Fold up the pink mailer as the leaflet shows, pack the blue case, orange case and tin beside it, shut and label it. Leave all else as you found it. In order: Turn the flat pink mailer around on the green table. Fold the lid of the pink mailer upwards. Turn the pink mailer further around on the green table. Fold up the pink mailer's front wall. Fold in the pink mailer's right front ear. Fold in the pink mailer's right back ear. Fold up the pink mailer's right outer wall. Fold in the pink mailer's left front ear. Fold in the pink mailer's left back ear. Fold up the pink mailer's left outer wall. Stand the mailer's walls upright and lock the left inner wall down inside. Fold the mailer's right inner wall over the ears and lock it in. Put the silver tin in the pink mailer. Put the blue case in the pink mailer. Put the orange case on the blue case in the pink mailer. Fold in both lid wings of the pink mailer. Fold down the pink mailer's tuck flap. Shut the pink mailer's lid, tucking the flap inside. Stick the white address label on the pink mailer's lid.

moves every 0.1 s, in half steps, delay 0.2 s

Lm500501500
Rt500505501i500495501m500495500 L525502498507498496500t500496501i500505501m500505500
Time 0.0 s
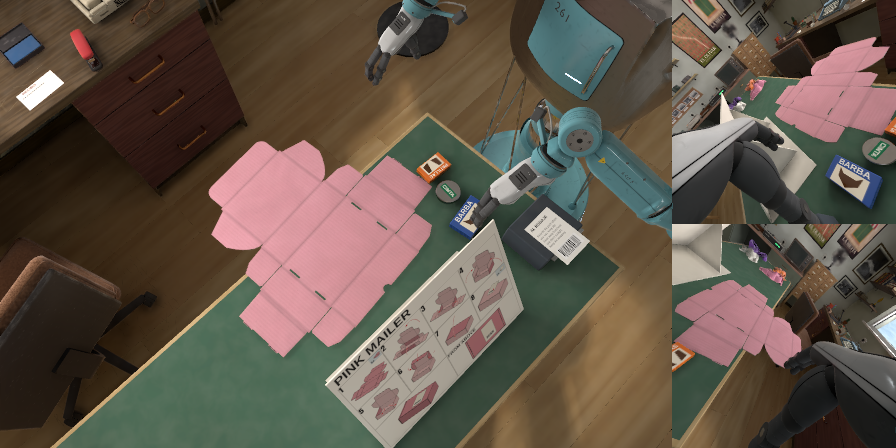C568 R518741440500600500415500448096t515488623i521606624m504606625e539728517 L566743354500600500585500552096t515512623i521394624m504394625e646720330

L562506496520498490500
Rt500504501i500495501m500495500 L582498461521486489500t500496501i500505501m500505500
Rt500506500i500495500m500495500 L579480413515470490500t500494500i500506500m500505500
Rt500506500i500495500m500495500 L562472393514462493500t500494500m500505500
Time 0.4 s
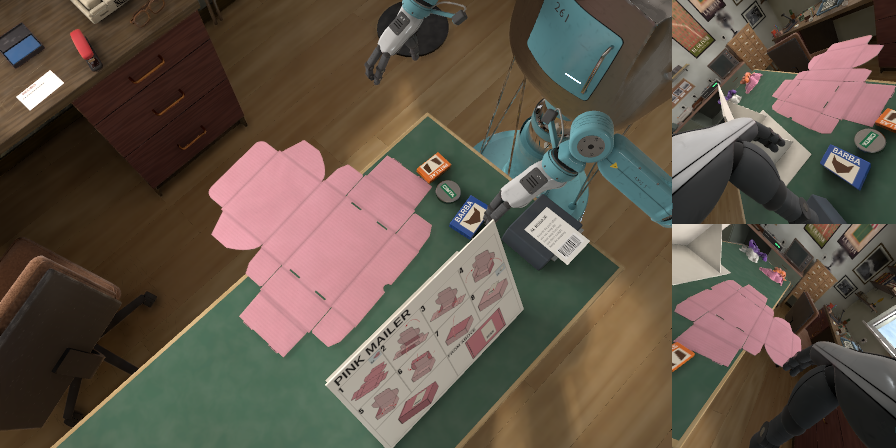C568 R518741440500600500415500448094t515493624i521601625m504602625e539728517 L574744353504600508584492553095t515508624i521399625m504398625e651719329

Rt500505500i500496500m500495500 L543474405519462497500t500495500i500504500m500505500
Rt500505500i500496500m500495500 L536482419524462501500t500495500i500504500m500505500
Rt500505500i500496500m500495500 L540490426528460499500t500494500i500505500m500505500
Rt500505500i500496500m500495500 L547494429529458498500m500505500
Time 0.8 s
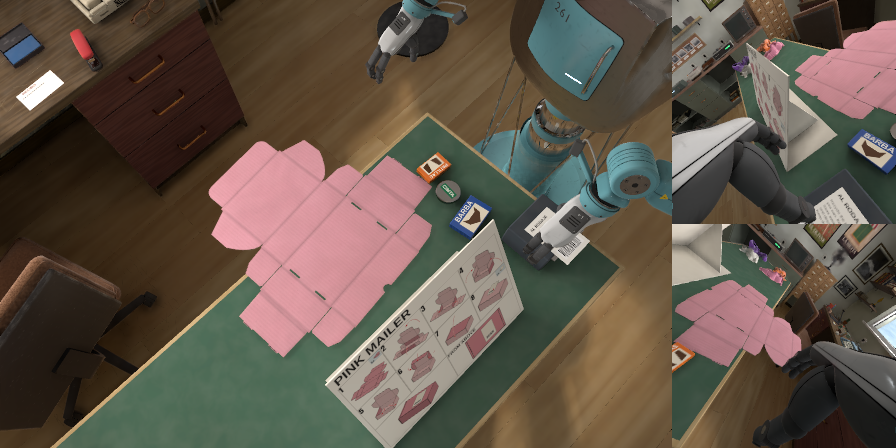C568 R518741440500600500415500448082t515498624i521595626m504597625e539728517 L585739335505598520570482570083t516502624i521405625m504404625e668708324

Rt500505500i500496500m500495500 L553494427528456499500t500495500i500504500m500505500e558434501
Rt500505500i500496500m500495500 L558494431526452500500t500495500i500505500m500505500e562414503
Rt500505500i500496500m500495500 L563492435526450500500t500495500i500505500m500505500
Rt500505500i500496500m500495500 L559492445523450502500t500495500i500505500m500505500e542334513
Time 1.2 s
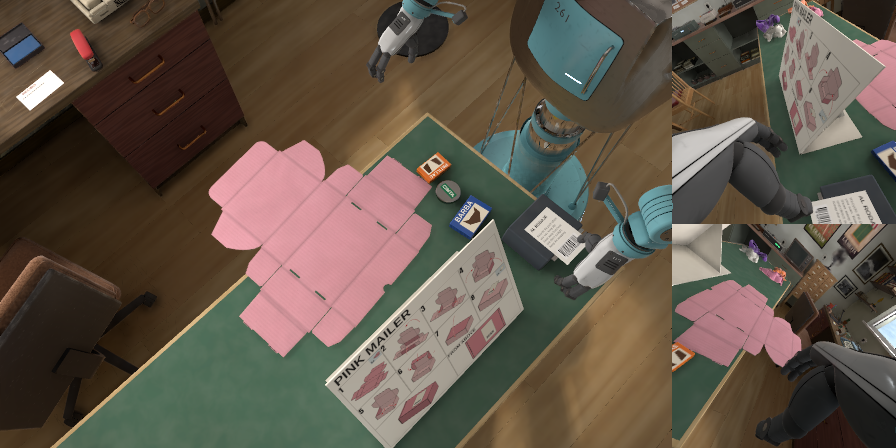C568 R518741440500600500415500448070t515505624i521589626m504590625e539728517 L596737319495591542543464583070t516495624i521411625m504411625e680697324

Rt500505500i500495500m500495500 L555488450518452505500t500495500i500505500m500505500e524334522
Rt500504500i500495500m500495500 L558488450513450506500t500495500i500505500m500505500e522382531
Rt500504500i500495500m500495500 L549490461509460506500t500496500i500505500m500505500e519440526
Rt500504500i500495500m500495500 L525496479504480502500t500496500i500505500m500505500e510478512
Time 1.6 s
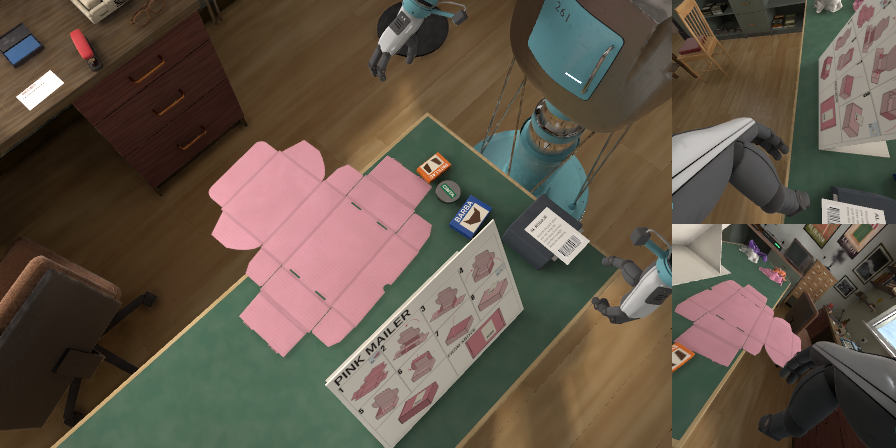C568 R518741440500600500415500448058t515511624i521584625m504583625e539728517 L607735308476583551513451586058t516489624i521418625m504417625e689667326

Rt500504500i500495500m500495500 Lt500496500i500505500m500505500
Rt500504500i500495500m500495500 L498500501500500500500t500496500i500505500m500505500
Rt500504500i500495500m500495500 Lt500496500i500505500m500505500
Rt500504500i500495500m500495500 L501500502t500496500i500505500m500505500
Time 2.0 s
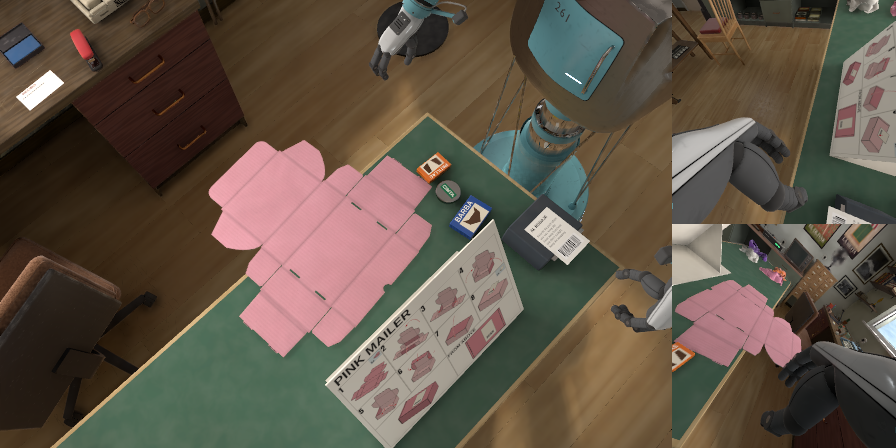C568 R518741440500600500415500448047t515515624i521578626m504577625e539728517 L611734304468581549502449586047t516485624i521424625m504423625e692659330

Rt500504500i500495500m500495500 Lt500496500i500505500m500505500
Rt500504500i500495500m500495500 Lt500496500i500505500m500505500
Rt500504500i500494500m500495500 Lt500496500i500505500m500505500
Rt500504500i500494500m500495500 Lt500496500i500505500m500505500
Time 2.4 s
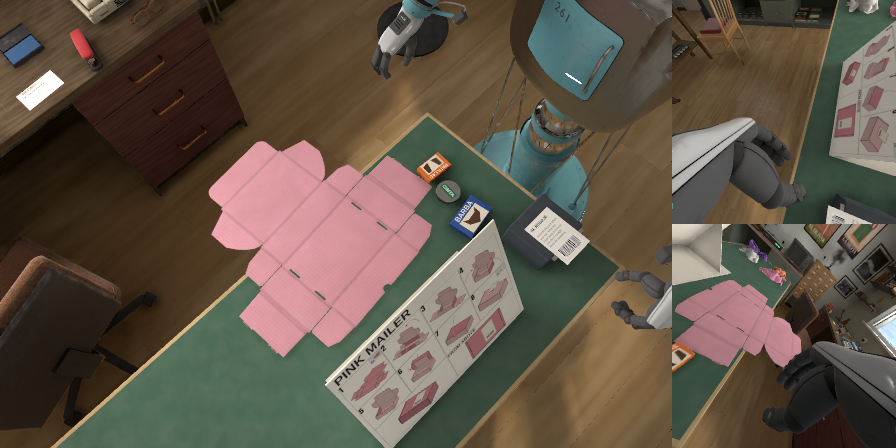C568 R518741440500600500415500448036t515520624i521571626m504571625e539728517 L611734304467581549502449586036t516480624i521430625m504430625e692659330

Rt500504500i500494500m500495500 Lt500496500i500505500m500505500
Rt500504500i500494500m500495500 Lt499496500i500505500m500505500
Rt500505500i500494500m500495500 Lt499495500i500506500m500505500 B500496503
Rt500505500i500494500m500495500 Lt500495500i500506500m500505500 B499488510
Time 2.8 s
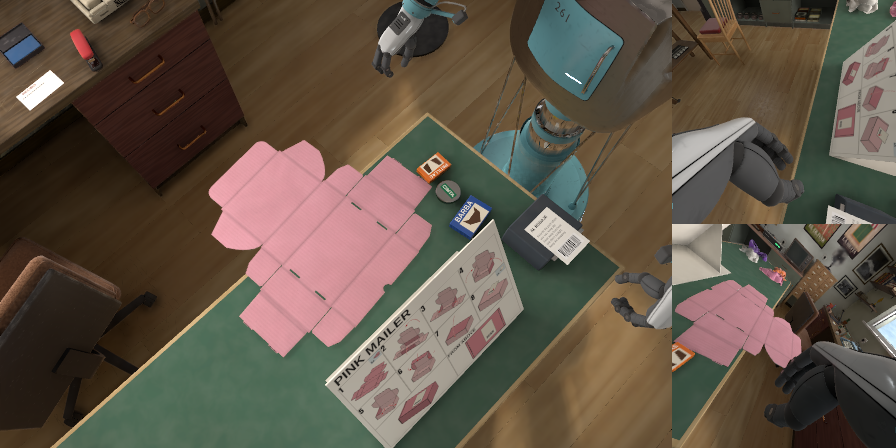C568 R518741440500600500415500448025t515525624i521564626m504564625e539728517 L611734304467581549502449586025t516475624i521436626m504436625e692659330

Rt500505500i500494500m500495500 Lt500495500i500506500m500505500 B498476520
Rt500505500i500494500m500495500 Lt500495500i500506500m500505500 B498465529
Rt500505500i500494500m500495500 Lt500495500i500506500m500505500 B498455537
Rt500505500i500494500m500495500 Lt500495500i500505500m500505500 B498447544
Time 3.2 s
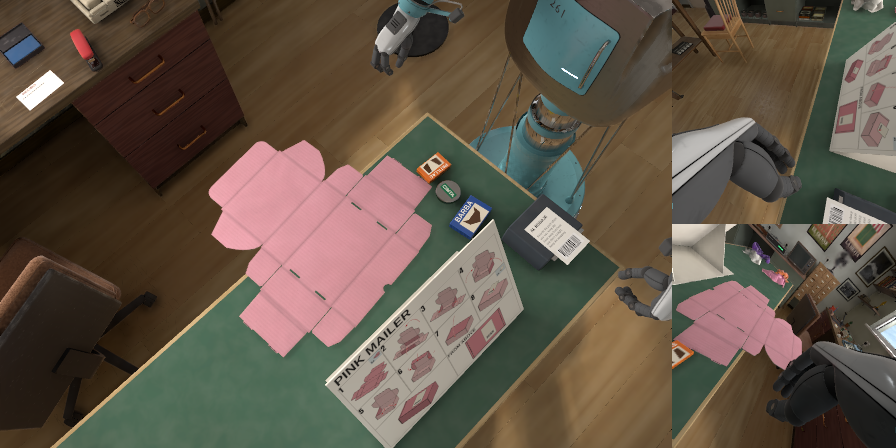C568 R515740441500600500417500444012t516530624i521557626m504558625e535728518 L615734309465581548499449586012t515470624i521443626m504442625e693659336

Rt499505500m500495500 Lt500495500m500505500 B498440549
Rt499505500m500496500 Lt500495500 B498436552
Rt500505500 Lt500495500 B498434554
Rt500506500 Lt500495500 B498435555
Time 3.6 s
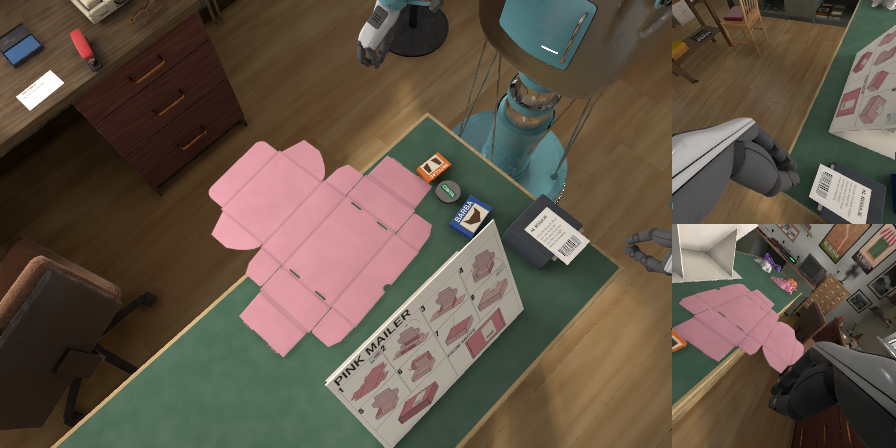C568 R505740446500600500425500434000t515536625i521550625m504552626e516728524 L622734328459581543487449585000t515464625i521449626m505448626e696659364

Rt500503499i500500499m500499499 Lt500498499i500502499m500501499 B498437553
Rt500504498i500499499m500499499 Lt501490496i500507497m500504498 B498440550
Lt502482492i499513494m500506497 B498446545
Rt501506499i500499500m500499500 Lt501490497i499507497m500503499 B498453539
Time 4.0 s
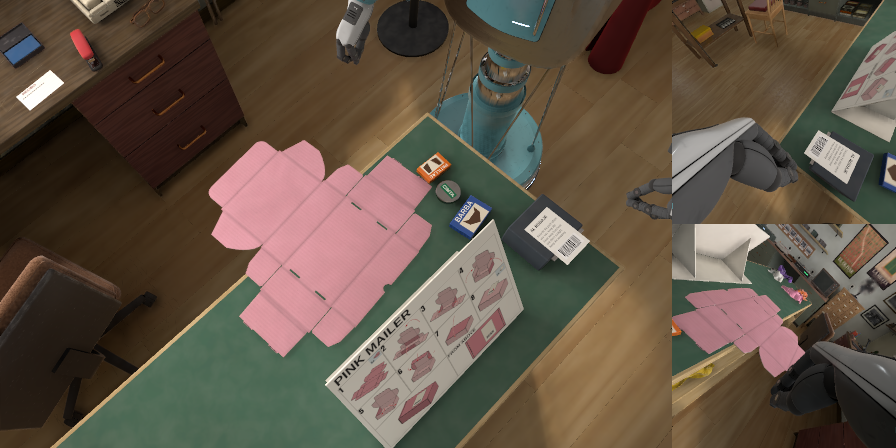C568 R493741449500600500437500422000t515539625i521549625m504550625e491728528 L627734352453581535474449582000t515460624i521449626m505450625e695659399

Rt501506499 Lt501498499i499502499m500499500 B498463531
Lt500499500 B499473523
Rt501504499 Li500502499 B499484514
Ri500499499 B500493506
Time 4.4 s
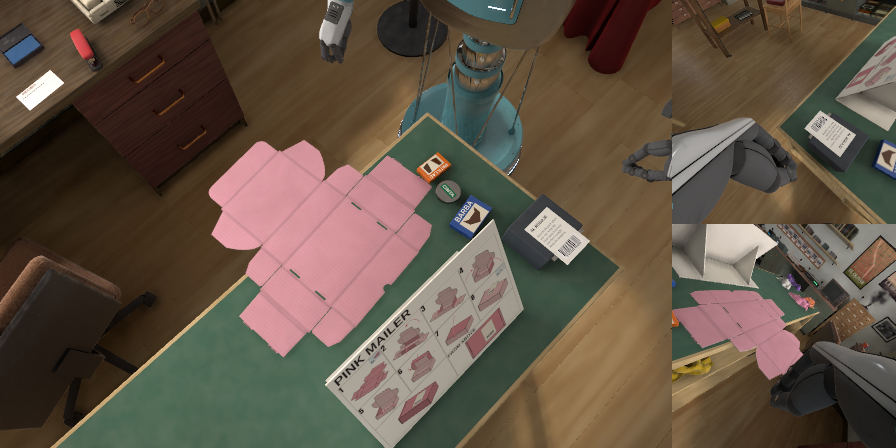C568 R484741450500600500446500416000t514540625i521549625m504549625e472728528 L628734368449581530465449578000t515459624i521449625m504451624e690659425

B500493506
B500485514
Rt501503499 B501473525
Ri500501500m500501500 B502462534
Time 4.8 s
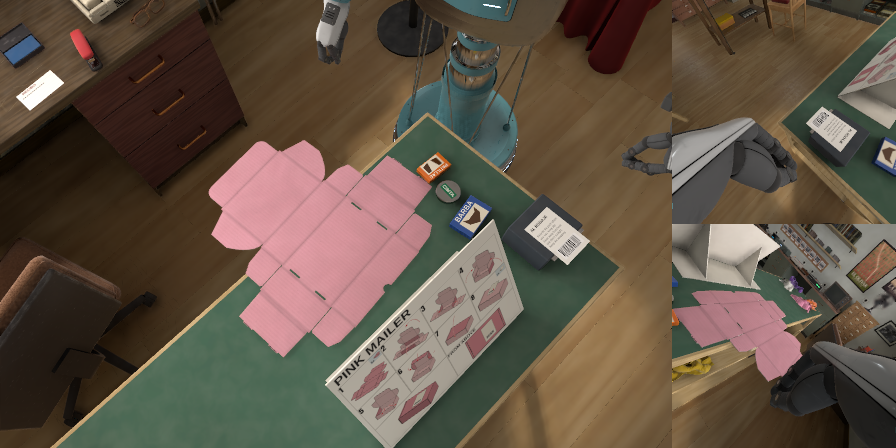C568 R483740449500600500449500414000t514539625i521549625m504549625e467728527 L629734371448581529463449577000t515459624i521449625m504450624e688659431

B502452542
Rm499500500 B503445549
Rm500499500 B504440555
B504437558
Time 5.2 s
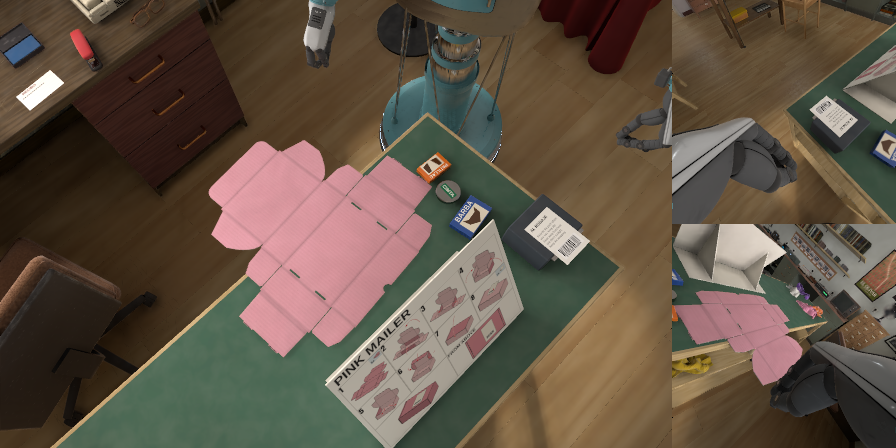C568 R475741447500600500458500409000t514539625i521548625m504550625e453728523 L629734386445581523454449573000t515459624i521449625m504450624e682659449

B504434560
B505433561
B505434561
B505437558
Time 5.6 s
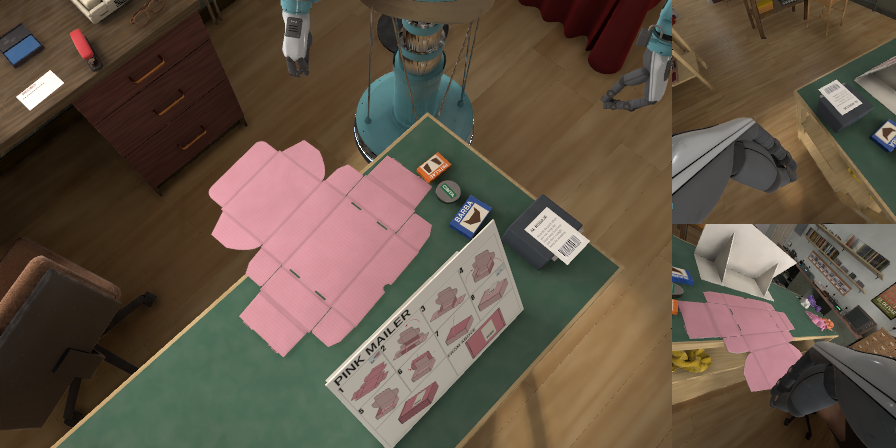C568 R465741442500600500473500404000t514539625i521548625m504549625e428728512 L626734405443581514444449565000t515459624i521449625m504450624e668659479

Rt500503498i501501500 B504442554
B503448548
B502455542
Rt501504499 B502463534
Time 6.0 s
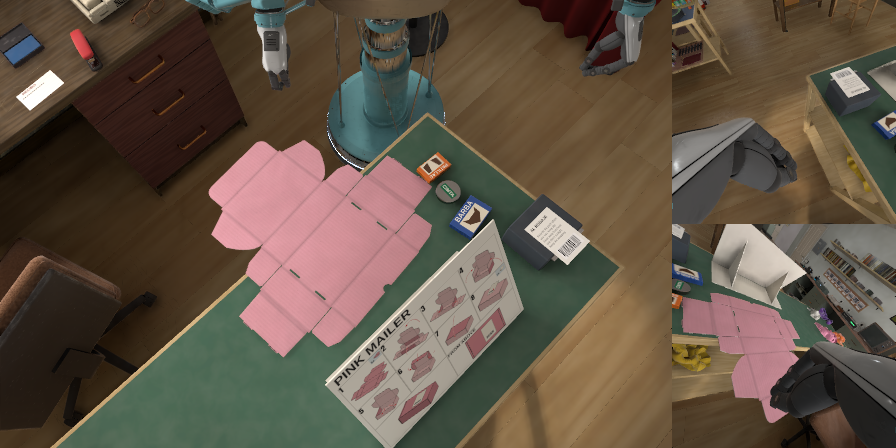C568 R453741433500600500492500400000t514538624i521548625m504549625e406728497 L618734429441581502432449553000t515459624i521449625m504450624e647659506

B502472525
B501483516
Lt501497499i499503499 B500493507
B500494505
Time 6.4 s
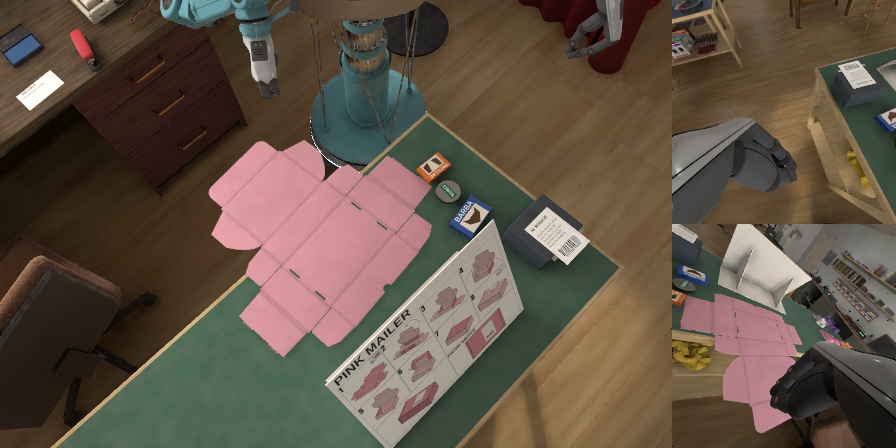C568 R448741428500600500501500400000t514538624i522548625m504549625e394728486 L613734439441581497427449546000t515459624i521449625m504450624e633659521

B501486511
B503474521
Lt501498499i500503499m500501500 B505463529
B506454537
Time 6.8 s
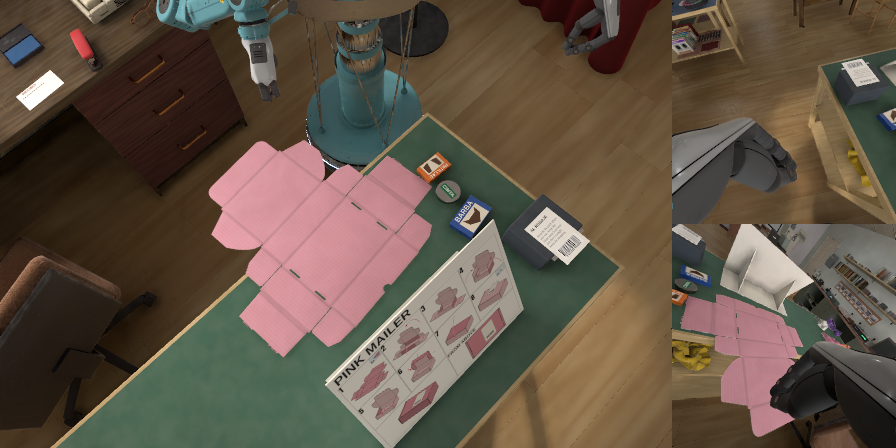C568 R447740426500600500504500400000t514538624i522548625m504549625e391728483 L612734442441581495426449544000t515459624i521449625m504450624e629659524

B507447543
B509441548
Ri500502500 B510437551
Ri500502500 B510435553
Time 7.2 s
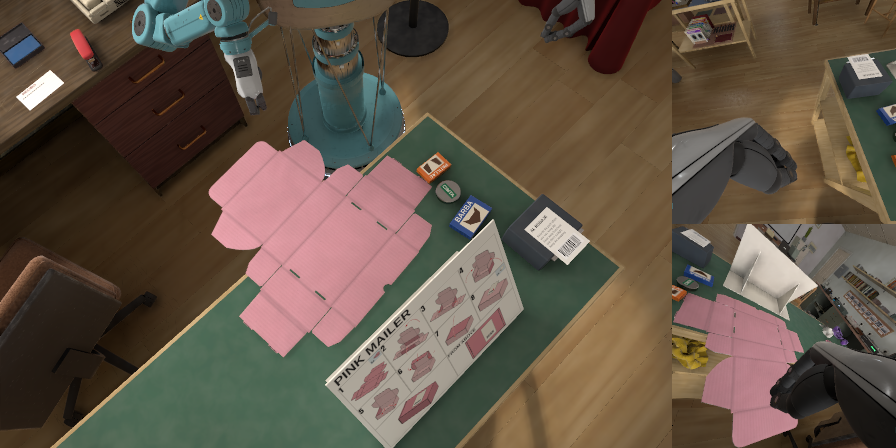C568 R439740417500600500516500401000t514538624i522548625m504549625e378728468 L601734452442581488422449535000t515459624i521449625m504451625e610659535

Rt500504499i500502500 B510434554
B510435553
B510439551
B509444547
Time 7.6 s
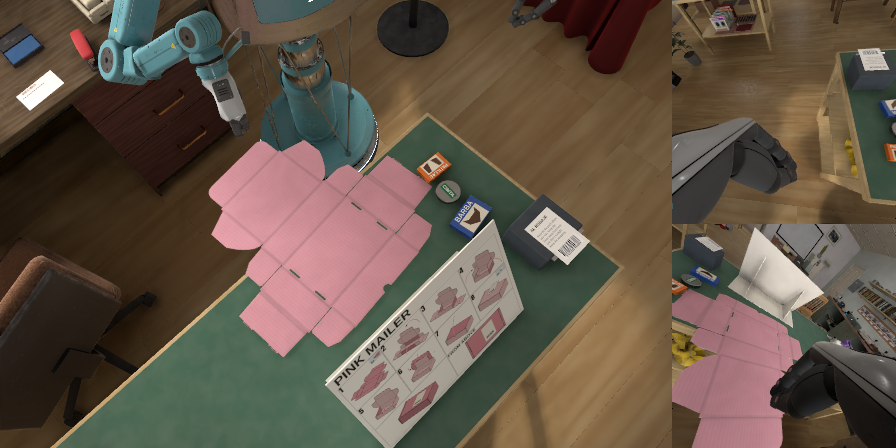C568 R430740403500600500532500405000t514538624i521548625m504549625e362728444 L584734464445581479417449522000t515459624i521449625m504451625e581659547

B507450541
B505457535
B504466528
B503476519
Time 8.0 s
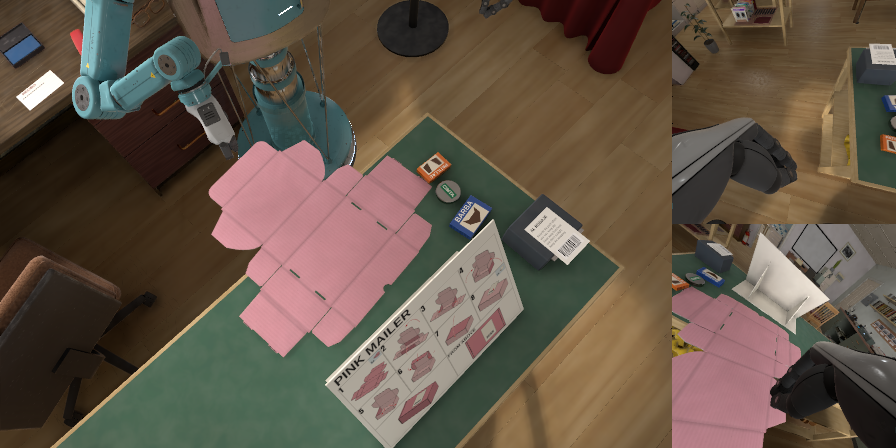C568 R425741391500600500544500410000t514538624i521548625m504549625e352728421 L569734472448581472415449510000t515459624i521449625m504451625e554659554

B502487510
B501494504
B501491505
B501480509
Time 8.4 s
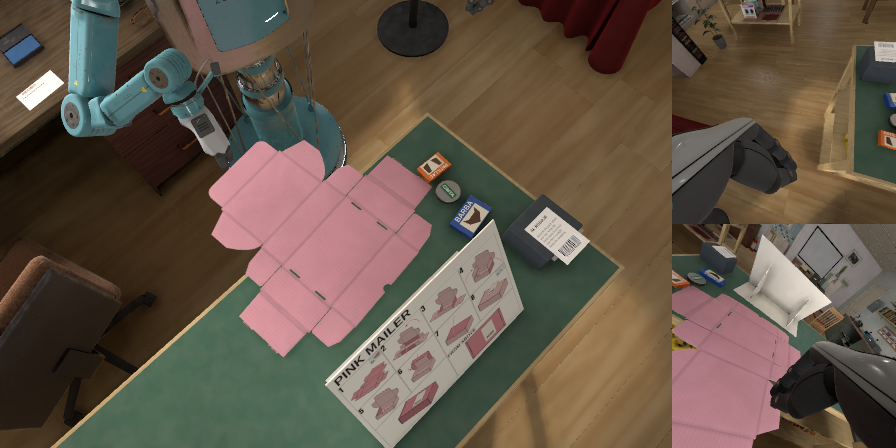C568 R423741386500600500549500413000t514538624i521548625m504549625e348728410 L563734474450581469414449506000t515459624i521449625m504451625e541659556

B503468515
B504457519
B505448523
B506441527
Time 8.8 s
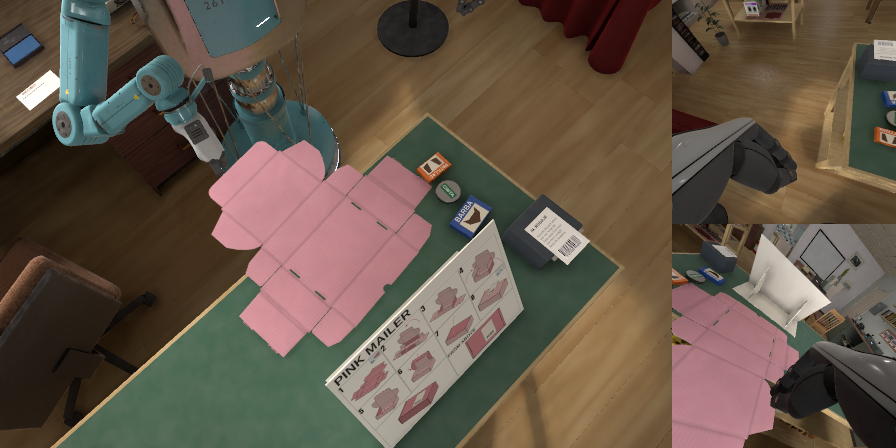C568 R421740382500600500551500414000t514538624i521548625m504549625e344728404 L558734474450581468414449504000t515459624i521449625m504451625e533659554

Ri501502500 B507437529
B507435530
Rt500503498 B507435530
B507437529
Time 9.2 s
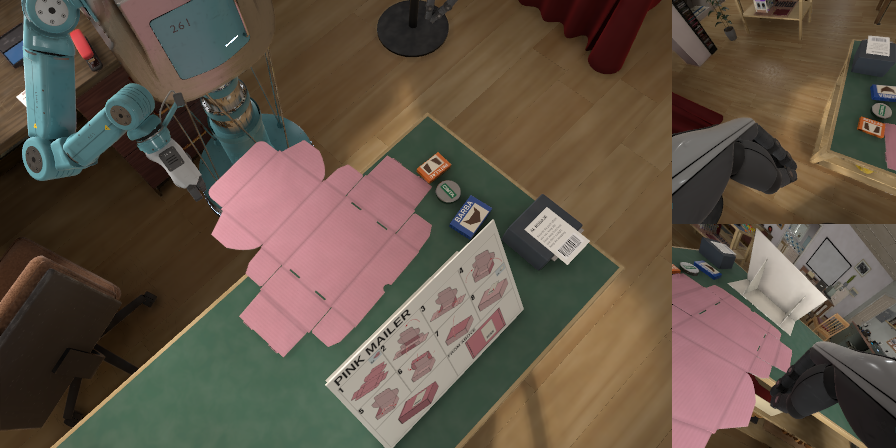C568 R408741366500600500558500419000t514538624i522548625m504549625e332728384 L537734470453581464414449496000t515459624i521449625m504451625e509659549

B507441527
B506448524
B504456520
B503465516
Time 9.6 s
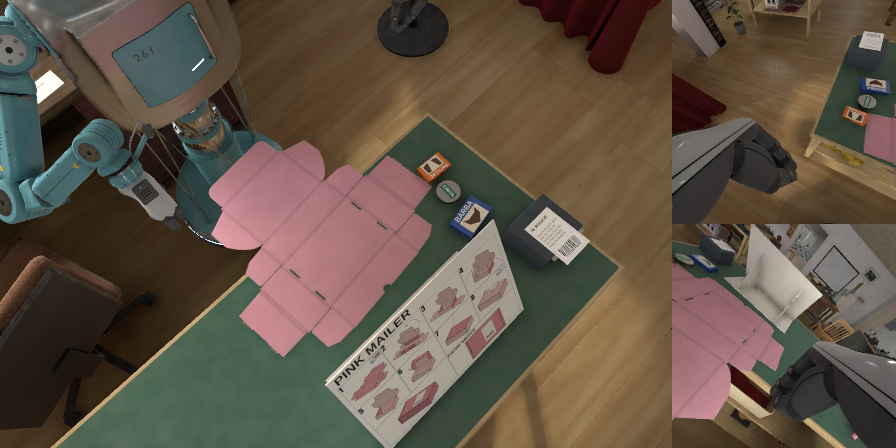C568 R398741349500600500565500424000t514538623i522547625m504549625e321728361 L518734464457581460415449489000t515459624i521449625m504451625e482659540

B502475512
B501487506
Ri500502500
Rt501504499
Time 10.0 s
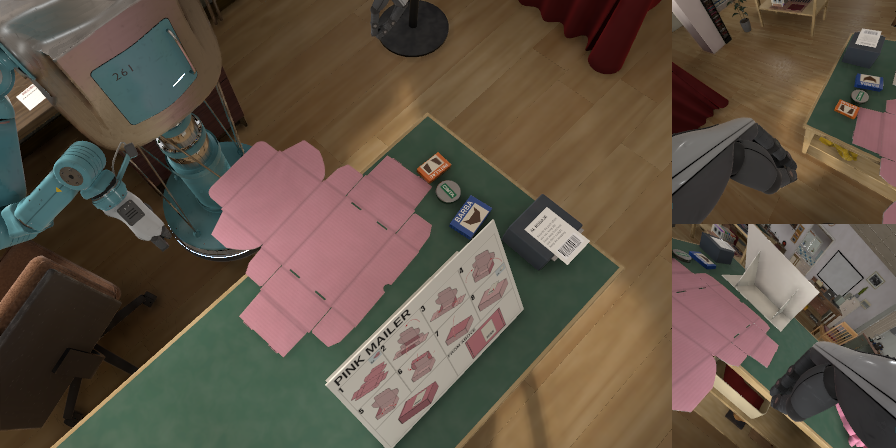C568 R394741340500600500569500427000t514538623i522547625m504549625e315728347 L508734460459581458415449485000t515459624i521449625m504451625e467659534

hold
hold
hold
hold
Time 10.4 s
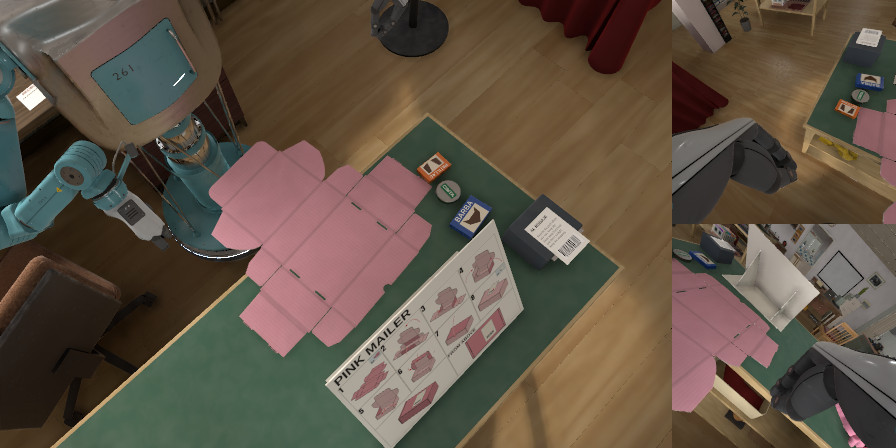C568 R394741341500600500569500427000t514538623i521547625m504549625e315728346 L508734461458581458415449485000t515459624i521449625m504451625e466659534

hold
R500506500e502510503 L500506500
R500520500e507530507 L500520500e501524502
R500538500e509552511 L502536499e502540499
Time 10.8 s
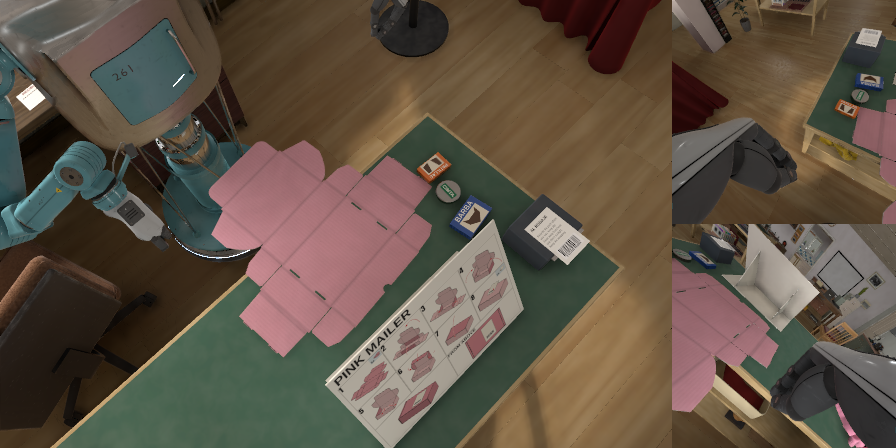C568 R394741341500600500569500427000t514538623i521547625m504549625e315728346 L508734460459581458415449485000t515459624i521449625m504451625e466659534

R502548499e511564510 L502548499e503544498
R502548499e511566510 L500550500e502540496
R500540500e514562507 L500540500e499534496
R498524501e516548506 L498524501e498522497
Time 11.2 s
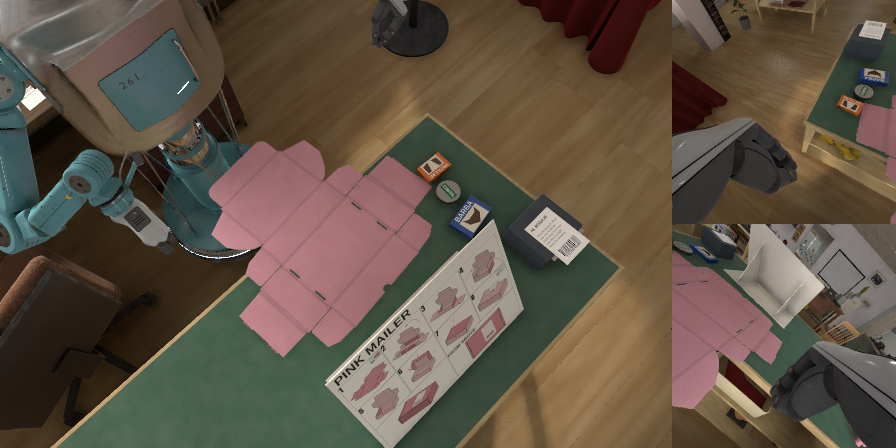C568 R394748341500600500568500427000t514538623i521547625m504549625e316738348 L508741460458581458416449485000t515459624i521449625m504451625e467666534

Re512526507 Le497510499
hold
hold
hold
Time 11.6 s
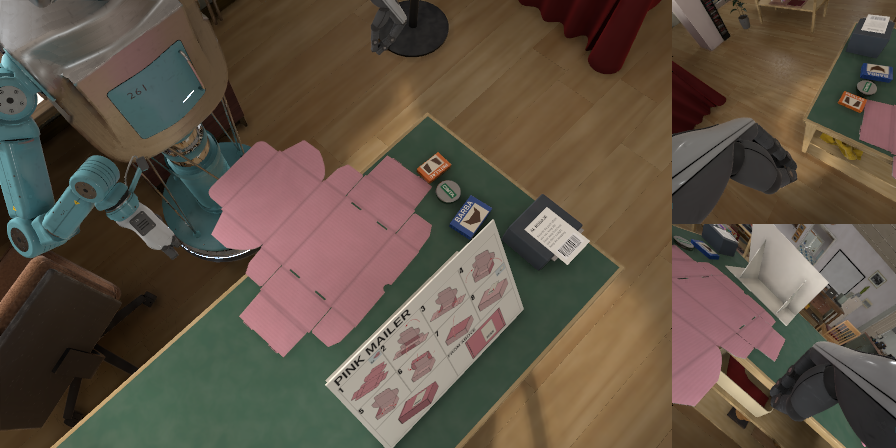C568 R394753341500600500569500427000t514538623i521547625m504549625e319748349 L508746460459581458415449485000t515459624i521449625m504451625e466671533

hold
R543506508509494499500 L492510481499516484500
R583510513516488499500 L482520462495534467500
R583512499514484503500 L473524451492542462500
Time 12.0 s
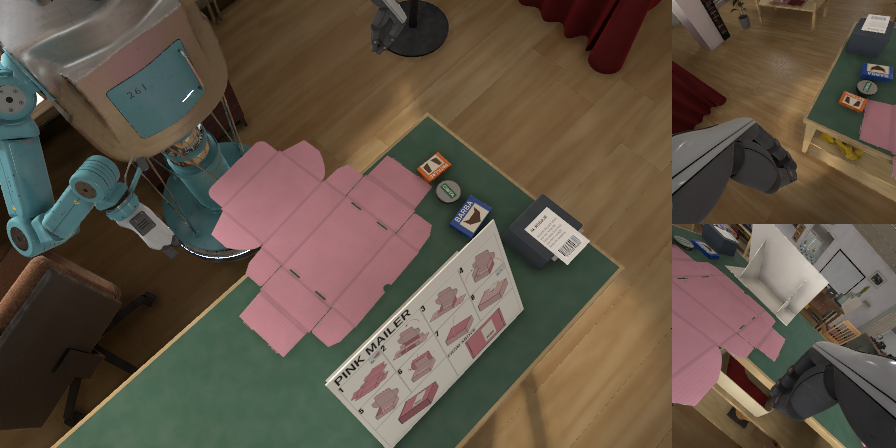C568 R394753341500600500569500427000t514538623i521547625m504549625e319748350 L508747460459581458415450486000t515459624i521449625m504451625e466671533

R556510480504482507500 L471520452489544464500
R541510475497478507500 L467516452485544467500
R542510480496474505500 L468516454484546468500
R548508486498470501500 L469518456483548470500
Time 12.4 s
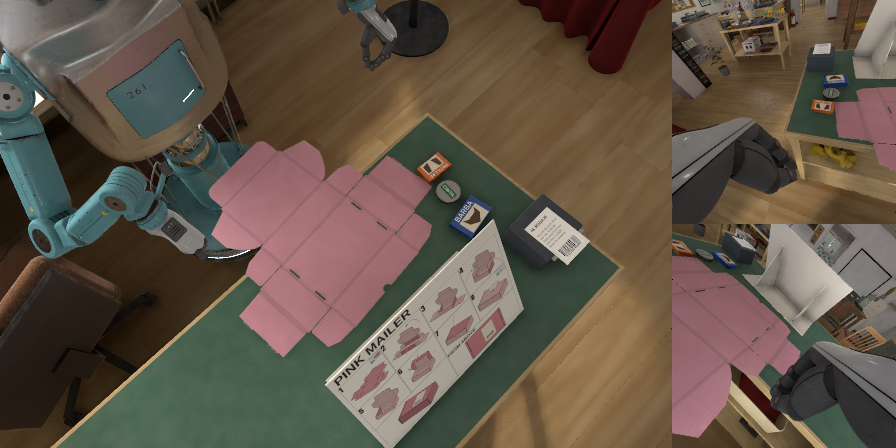C568 R409756340496600508577508436000t514538623i521547625m504549625e331747348 L503751451470588464405474516000t515459624i521449625m504451625e467672533

R553508489499468498500 L470518458483548473500
R555508493497468495500 L470518458480550477500
R558508493497468495500 L471520459479550475500
R558510493498470494500 L472520461478550474500
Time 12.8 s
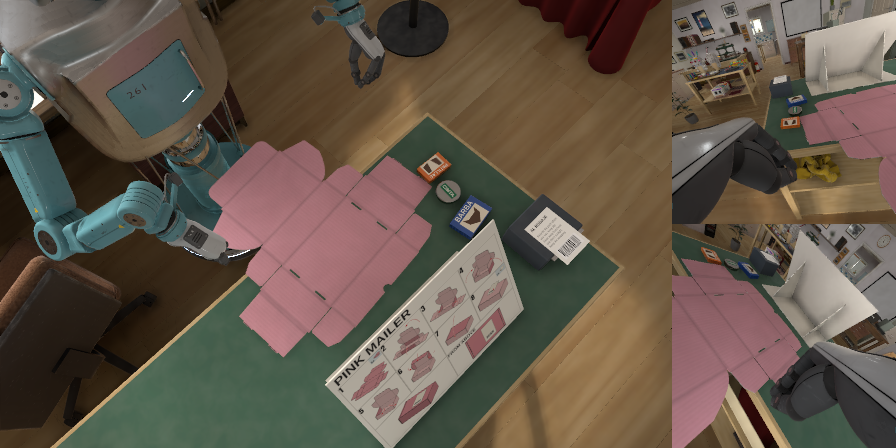C568 R419758337494600505589508454000t514538623i521547625m504549625e337744346 L496755441476589462413497549000t515459624i521449625m504451625e468677533

R558510491498472494500i500503500 L474520460476550475500
R558512491497472492500 L474520460474548474500
R559510492499474491500 L474520460472548475500
R558510493499474491500 L472518461471546474500
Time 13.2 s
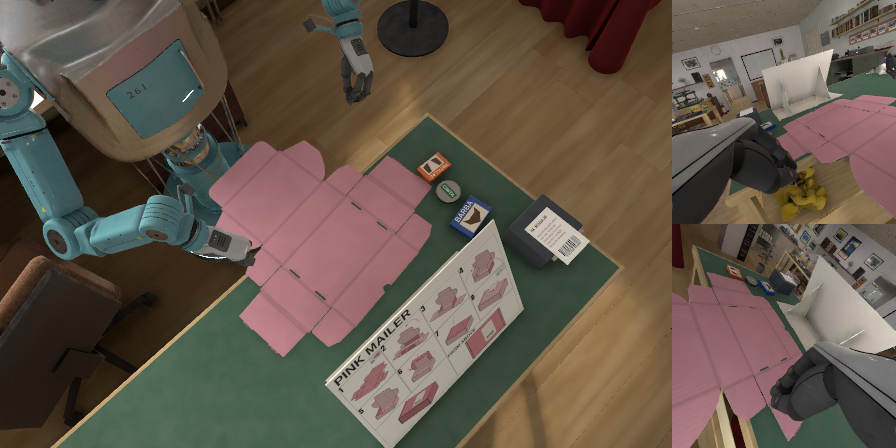C568 R432759335497600502597504475000t514538623i521548625m504549625e344742345 L491759433477587457438521576000t515459624i521449625m504451625e471685532

R557510492497476492500i501502500 L473522465469544475500
R557510492496478491500 L474518464468542476500
R558510493496478491500 L473520465468542476500
R557510492496478491500 L472520464470540476500
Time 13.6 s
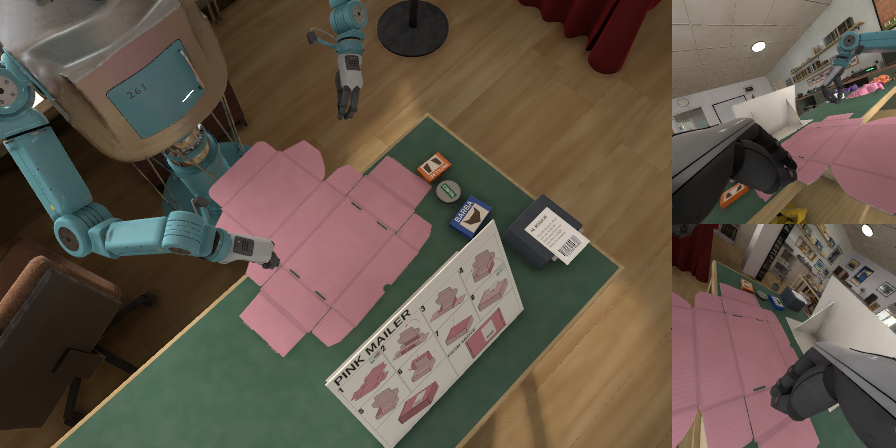C568 R442761333501600501600499491000t514538623i521548625m504549625e352739346 L485762425477582447467545583000t515459624i521449625m504451625e474697529

R555508493496480491500 L473520465471536478500
R552510495496482491500 L475522466472534480500
R546516497497484492500 L479528468475530480500
R533530495501486497500 L487540477482526483500
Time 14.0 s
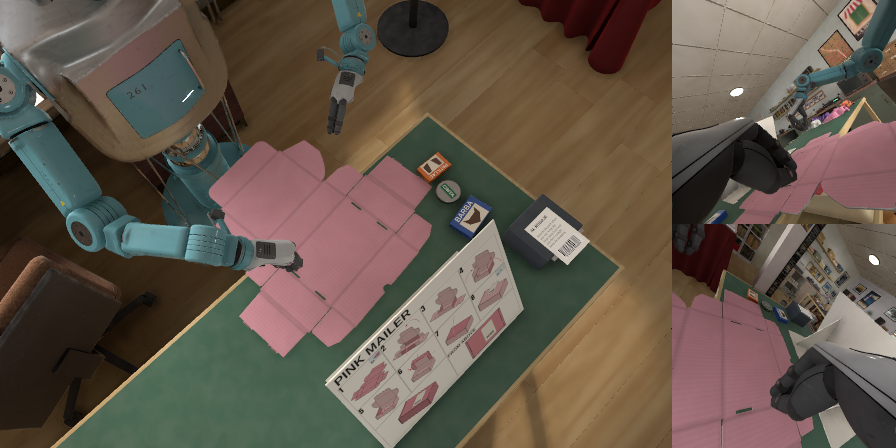C568 R456764332508600499599492508000t514539623i522548625m504549625e361734347 L479767417473572436503567574000t515459624i521449625m504451625e475711523

R520546494501486502500 L495552489487522487500
R508558495502488503500 L499558496493520490500
R503556498504490502500i500502500 L500558500497516492500
R499536498503494501500 L501538502498510494500
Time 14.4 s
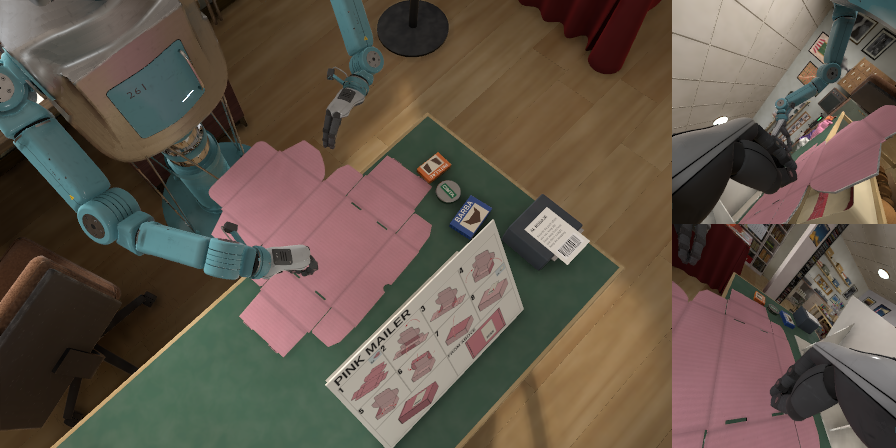C568 R462771331509600500598491519000t514539623i522548625m504549625e368731350 L476775413468567433524575562000t515459624i521449625m504451625e476723514

R500514500
Ri500502500 L500502500
hold
hold
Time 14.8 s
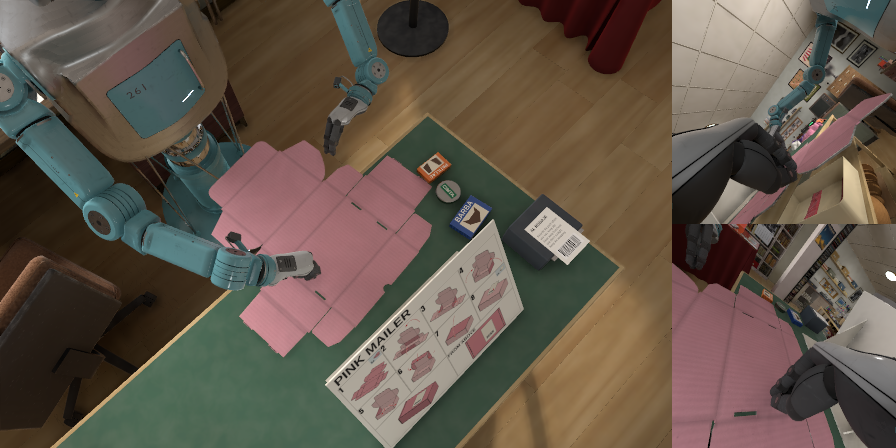C568 R462777330509600502597491522000t514538623i521548625m504549625e371730351 L476782413466567434531574559000t515459624i521449625m504451625e475729508

R499520498 L500526500
R499538498 L500550500
R500536500 L497544499
R503522501 L499520498
R500516500 L497508499
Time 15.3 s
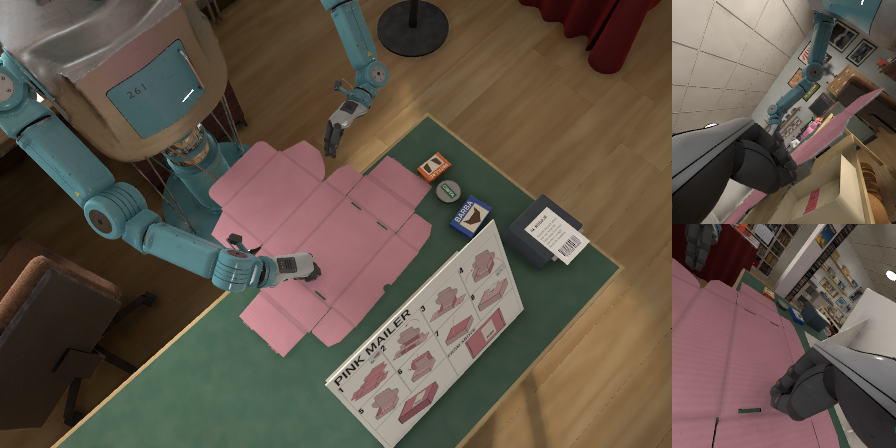C568 R462781330509600502597491522000t514538623i521548625m504549625e372730352 L476787413466567434531574560000t515459624i521449625m504451625e474732506

R500514500 L496506498
R500516500t502514495i500496497m500497498
Rt503524490i498488493m500493496
Rt503529486i499486491m501492495
